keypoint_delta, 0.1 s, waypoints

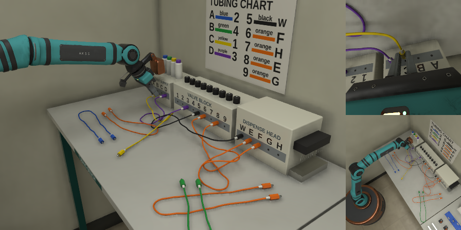R -95 470 1267, 44 85 28, -54 0 84, 13. Camera 1384, -1 42 91, 100 3 0

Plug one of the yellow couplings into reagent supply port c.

R520498514493500511507500489
